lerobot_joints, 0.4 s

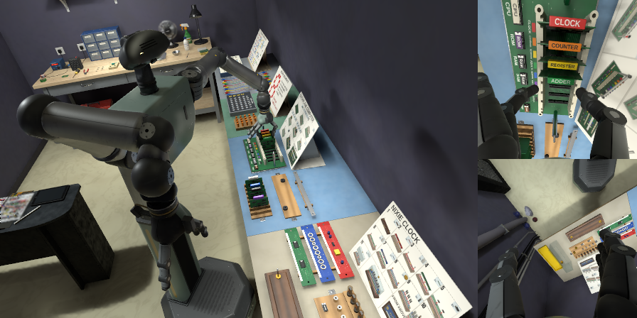R joints -7 139 2 94 -78 48 13, 429 -522 586, 0 0 -100, 0 100 0, 126, tips 0 -75 145, 23 74 147, 0 74 147, -23 74 147. L joints 76 98 -118 87 -49 5 -72, 246 664 127, -1 -2 -100, 88 47 -1, 60, tips 0 40 145, 23 -102 129, 0 -38 147, -23 -102 129. Torso joints 937. Base. Camera 789 -895 1188, -35 73 -59, 93 34 -13
{"right_j1.pos": -6.8, "right_j2.pos": 138.8, "right_j3.pos": 1.6, "right_j4.pos": 93.5, "right_j5.pos": -77.5, "right_j6.pos": 47.8, "right_j7.pos": 12.9, "right_grip.pos": 100, "right_thumb_x.pos": 0.0, "right_thumb_y.pos": -75.3, "right_thumb_z.pos": 145.1, "right_index_x.pos": 23.0, "right_index_y.pos": 73.6, "right_index_z.pos": 146.7, "right_middle_x.pos": 0.0, "right_middle_y.pos": 73.6, "right_middle_z.pos": 146.7, "right_ring_x.pos": -23.0, "right_ring_y.pos": 73.6, "right_ring_z.pos": 146.7, "left_j1.pos": 75.8, "left_j2.pos": 97.7, "left_j3.pos": -117.8, "left_j4.pos": 87.2, "left_j5.pos": -48.7, "left_j6.pos": 4.6, "left_j7.pos": -71.7, "left_grip.pos": 48, "left_thumb_x.pos": 0.0, "left_thumb_y.pos": 39.7, "left_thumb_z.pos": 144.8, "left_index_x.pos": 23.0, "left_index_y.pos": -102.3, "left_index_z.pos": 129.5, "left_middle_x.pos": 0.0, "left_middle_y.pos": -38.4, "left_middle_z.pos": 146.7, "left_ring_x.pos": -23.0, "left_ring_y.pos": -102.3, "left_ring_z.pos": 129.4, "t1.pos": 937.4, "forward.pos": 0.0, "left.pos": 0.0, "turn_left.pos": 0.0}

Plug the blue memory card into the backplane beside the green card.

{"right_j1.pos": -6.9, "right_j2.pos": 138.8, "right_j3.pos": 1.6, "right_j4.pos": 93.4, "right_j5.pos": -77.5, "right_j6.pos": 47.8, "right_j7.pos": 12.9, "right_grip.pos": 100, "right_thumb_x.pos": 0.0, "right_thumb_y.pos": -75.3, "right_thumb_z.pos": 145.1, "right_index_x.pos": 23.0, "right_index_y.pos": 73.6, "right_index_z.pos": 146.8, "right_middle_x.pos": 0.0, "right_middle_y.pos": 73.6, "right_middle_z.pos": 146.8, "right_ring_x.pos": -23.0, "right_ring_y.pos": 73.6, "right_ring_z.pos": 146.8, "left_j1.pos": 74.4, "left_j2.pos": 98.6, "left_j3.pos": -114.5, "left_j4.pos": 105.7, "left_j5.pos": -51.0, "left_j6.pos": -6.8, "left_j7.pos": -58.2, "left_grip.pos": 48, "left_thumb_x.pos": 0.0, "left_thumb_y.pos": 40.3, "left_thumb_z.pos": 145.2, "left_index_x.pos": 23.0, "left_index_y.pos": -102.0, "left_index_z.pos": 129.5, "left_middle_x.pos": 0.0, "left_middle_y.pos": -38.0, "left_middle_z.pos": 145.9, "left_ring_x.pos": -23.0, "left_ring_y.pos": -102.0, "left_ring_z.pos": 129.0, "t1.pos": 937.3, "forward.pos": -0.1, "left.pos": 0.0, "turn_left.pos": 0.0}
